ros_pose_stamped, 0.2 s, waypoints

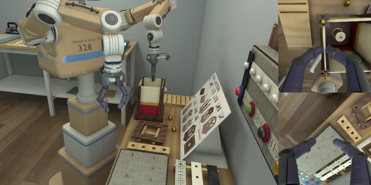R 480 -237 252, -1 0 -100, 29 96 0, 36, tips 0 -26 146, 0 26 146. L 337 210 197, 4 1 -100, 53 -85 2, 0, tips 0 8 145, 0 -8 146. Base. Camera 1013 -745 668, -57 70 -43, 77 64 3
right_pose: {position: {x: 0.4803, y: -0.2371, z: 0.2517}, orientation: {x: -0.145, y: -0.989, z: 0.000, w: 0.003}}
right_gripper: {position: 0.0357}
right_thumb: {thumb_x: 0.0000, thumb_y: -0.0265, thumb_z: 0.1458}
right_index: {index_x: 0.0000, index_y: 0.0258, index_z: 0.1460}
left_pose: {position: {x: 0.3370, y: 0.2097, z: 0.1972}, orientation: {x: 0.961, y: 0.276, z: 0.021, w: 0.002}}
left_gripper: {position: 0.0000}
left_thumb: {thumb_x: 0.0000, thumb_y: 0.0085, thumb_z: 0.1453}
left_index: {index_x: 0.0000, index_y: -0.0079, index_z: 0.1464}
base: {forward: 0.0000, left: 0.0000, turn_left: 0.000}

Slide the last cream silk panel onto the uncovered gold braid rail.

right_pose: {position: {x: 0.4805, y: -0.2367, z: 0.2515}, orientation: {x: -0.145, y: -0.989, z: 0.000, w: 0.003}}
right_gripper: {position: 0.0354}
right_thumb: {thumb_x: 0.0000, thumb_y: -0.0271, thumb_z: 0.1458}
right_index: {index_x: 0.0000, index_y: 0.0259, index_z: 0.1460}
left_pose: {position: {x: 0.3373, y: 0.2097, z: 0.1975}, orientation: {x: 0.961, y: 0.277, z: 0.022, w: 0.003}}
left_gripper: {position: 0.0076}
left_thumb: {thumb_x: 0.0000, thumb_y: 0.0125, thumb_z: 0.1453}
left_index: {index_x: 0.0000, index_y: -0.0119, index_z: 0.1463}
base: {forward: 0.0001, left: 0.0000, turn_left: -0.001}
